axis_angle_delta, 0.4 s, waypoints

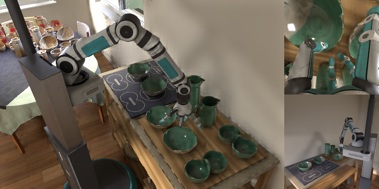R 427 -434 944, 0 1 -100, 84 54 0, 39, tips 0 -31 146, 111 -36 131, 15 21 146, -15 21 146, -112 -37 129. Base. Camera -354 -1027 1900, 51 60 -61, 73 -68 -6

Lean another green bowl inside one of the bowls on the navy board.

position: 0.1 -0.8 -0.4; rotation: -0.32 -0.14 -0.94 1.0; gripper: 3.0; thumb: 0.0 0.3 0.1; index: 0.2 0.0 -0.2; middle: 0.1 0.2 0.1; ring: -0.1 0.1 0.1; little: 0.0 0.0 -0.1
base: 0.0 0.0 0.0
